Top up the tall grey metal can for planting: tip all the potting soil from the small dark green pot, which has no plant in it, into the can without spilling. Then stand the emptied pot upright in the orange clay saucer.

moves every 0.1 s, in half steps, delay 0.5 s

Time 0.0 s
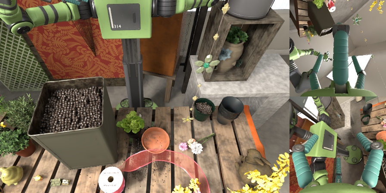C551 R449556409580549536538505408102e371583417 L563563443453549426583496444102e592599512

hold
L502502488501498504500
L506506471504492509500
L511512443507486518500
L515518419508478524500
L523522402509472530500
L528528395508468534500
L532530396507466536500
L533534400505464538500
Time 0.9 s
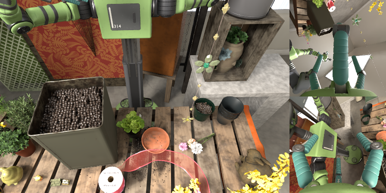C551 R449556409580549536538505408102e371583417 L564563441453548426584499446102e593599512

L536536409505464540500
L536538415503462539500
L539538424503464539500e495494503
L538540430503464539500
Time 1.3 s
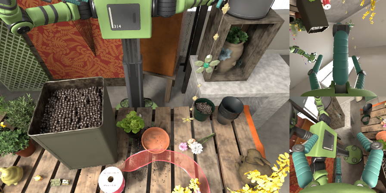C551 R449556409580549536538505408102e371583417 L567567426457545422590516459102e593598512

L538540438502464541500
L539544442502464541500
L538544448502466541500
L539546454502466541500
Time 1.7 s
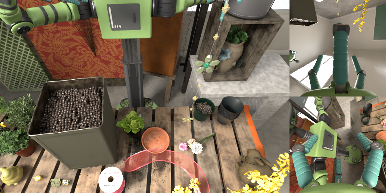C551 R449556409580549536538505408102e371583417 L573572411464539415591536478102e592596513

L538550458502466541500
L538552462502466541500
L537554466503466539500
L536556470505466540500
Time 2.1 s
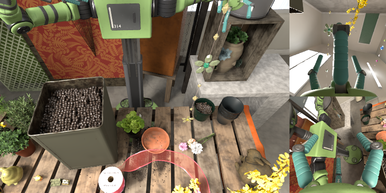C551 R449556409580549536538505408102e371583417 L578578402471534410584553493102e592594514

L535558474505466540500e495446495
L535562476504466542500e494430489
L532558482503468537500e489412482
L525554486504474533500e497448483
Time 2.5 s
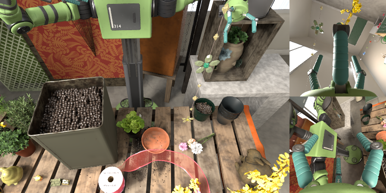C551 R449556409580549536538505408102e371583417 L584586395481529406570571508102e591590515

L518548491505478529500e509508485
L516550491504478531500
L522556492504472533500
L526564493505468538500
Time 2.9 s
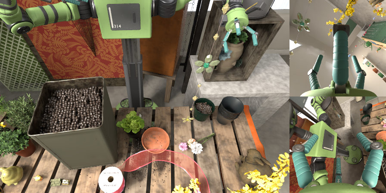C551 R449556409580549536538505408102e371583417 L591596390494529404546586523102e590582514

L524570492505466540500
L521574496507464540500
L516578499507464540500
L512580502509464538500
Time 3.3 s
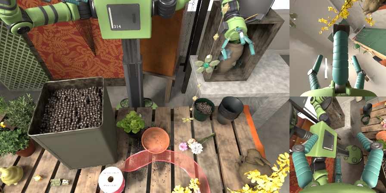C551 R449556409580548536538505408102e371583417 L594605388501531405528591530102e591579512

L509584506509466538500
L506586509509466538500
L506588513509464538500e498556489
L499588516509464538500e492570488
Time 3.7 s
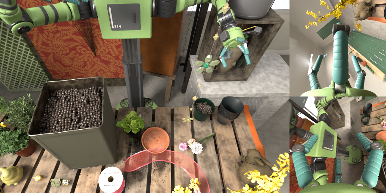C551 R449556409580549536538505408102e371583417 L598616387512535407501594535102e594594510

L495588517511464537500e488580488
L490590520511464537492e481588484
L485592524514464535500e476590487
L480592529514462535486e466598487
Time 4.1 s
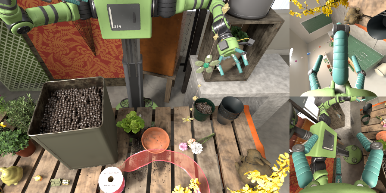C551 R449556409580549536538505408102e371583417 L599629388521543412475589537102e595603508

L474592532514462535500e462594487
L476578528513468529500e459586488
L483550517e459576490
Le457570490
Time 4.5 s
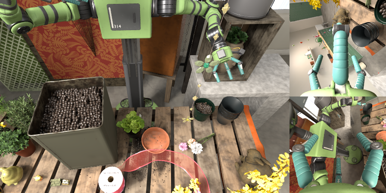C551 R449556409580549536538505408102e371583417 L599644391528552420450580534097e593615506

Le453570489
L497506504502498502493e452566487
L487528514504488511500e459552490
L479550525509478518487e441564487
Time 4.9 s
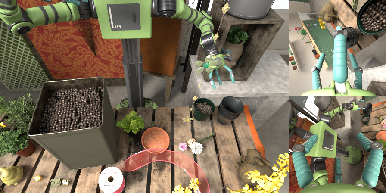C551 R449556409580549536538505408102e371583417 L596656395533562429432568528088e587630504

L479548525509480518500e445556488
L487532516
hold
hold
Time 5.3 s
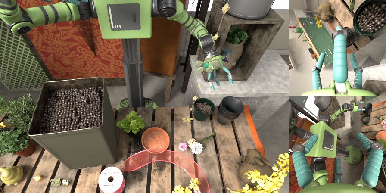C551 R449556409580549536538505408102e371583417 L594660396533565432428564527082e580641503

hold
hold
hold
hold
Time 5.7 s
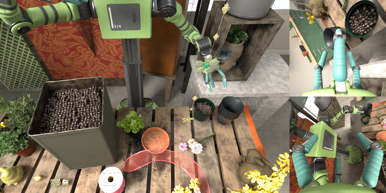C551 R449556409580549536538505408102e371583417 L592666400533570437421557522074e572649501

hold
L498500500500502500500
L494500499500506500500
L490498500500512500500
L486498499500518502500e513480519
L480496500498524502500e518470524
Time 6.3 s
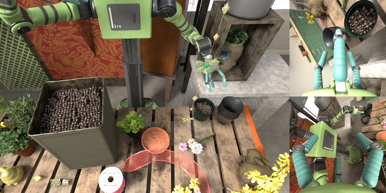C551 R449556409580549536538505408102e371583417 L592666400533571438421557522074e571650501

L476494499497528504500e523462531
L469490500495532505500e526456533
L461484501493538507500e528448536
L455478502490540508500e531442539
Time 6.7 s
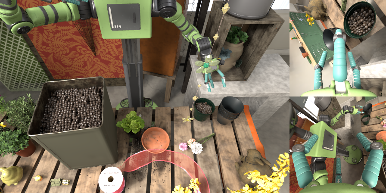C551 R449556409580549536538505408102e371583417 L591666400532571437421557524074e572650502

L447470500488542510500e534434537
L443462499483542513500e534426533
L439454499481542515500e537418529
L438444496476540518500e538410527
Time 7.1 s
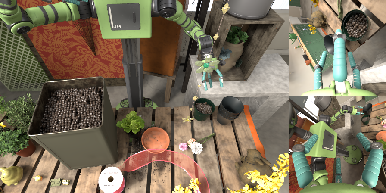C551 R449556409580548536538505408102e371583417 L587666400521570432425556534074e575644506

L436436492474538519500e540408516
L439426488471532523500e539402507
L444420483471526525500e539404497
L453416477470516527500e537404487
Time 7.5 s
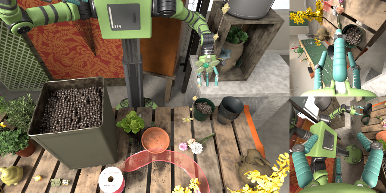C551 R449556409580548536538505408102e371583417 L578661400499565424432555549074e580634511

L465418469470508527500e537406476
L479424461472498527500e535414466
L492436456476488528500e534418458
L507450452481480525500e531428453
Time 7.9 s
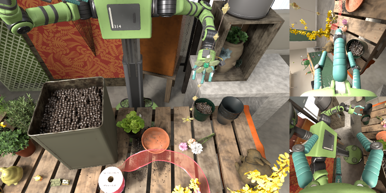C551 R449556409580548536538505408102e371583417 L568650399476553419437555554074e586620515

L520470451488472522500e527436442
L533492453494464519500e526444440
L545518458503458515500e524452435
L553542467512454510500e521462433
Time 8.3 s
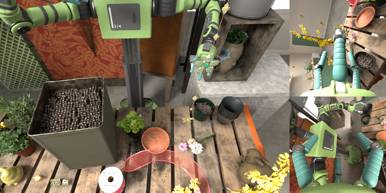C551 R449556409580548536538505408102e371583417 L563637394466535413431554549074e592604512

L557564478521452506500e519474434
L556582494530450504500
L553598510537452499500
L548610527543456496500
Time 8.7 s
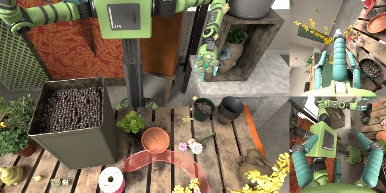C551 R449556409580549536538505408102e371583417 L566632386476526406419548534074e597593504

L541614542548460493500
L534614557550464493500e506506446
L526608566551470491500
L519598573550474493500
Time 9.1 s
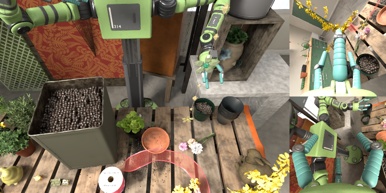C551 R449556409580549536538505408102e371583417 L575642383499535407410541516074e600588493

L513586572548478493500
L507574571544484494500
L502562564538488495500
L500548555531490496500
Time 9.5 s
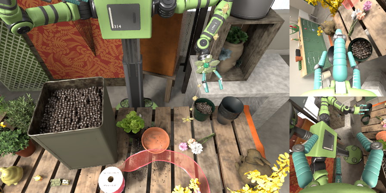C551 R449556409580549536538505408102e371583417 L581660389520557421409542507074e602589484

L500534543523492496500
L499522528517496497500
hold
hold
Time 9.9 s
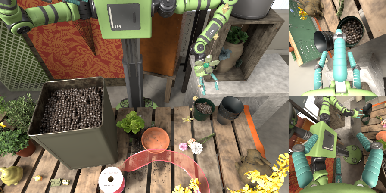C551 R449556409580549536538505408102e371583417 L583674400531574441410543508074e603591479

hold
L502500500
hold
hold
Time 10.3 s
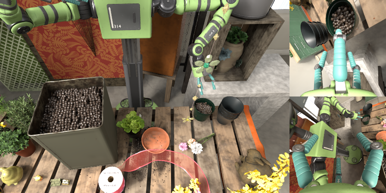C551 R449556409580549536538505408102e371583417 L583679407534581452411544510074e603593477

L508516491500500500484
L516534481
L524556470
L527566462500500502492
L527566462
L527558466500498500493
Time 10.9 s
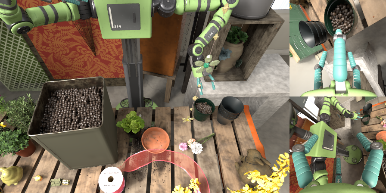C551 R449556409580549536538505408102e371583417 L583680408534581453411544510074e603593477

L521548474
L516538481
L510524488
hold
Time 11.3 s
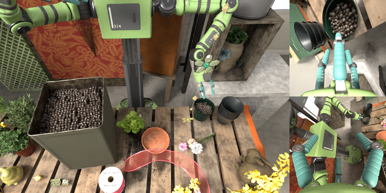C551 R449556409580549536538505408102e371583417 L586687404534581453411544510050e603597473

hold
L500500500500500500460
L500500500500500500460
L500500500500500500460
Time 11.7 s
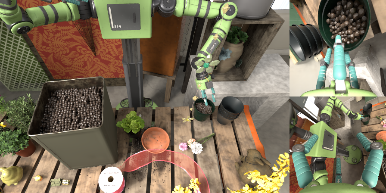C551 R449556409580549536538505408102e371583417 L590695399535581453410544510042e602603468

hold
hold
hold
hold
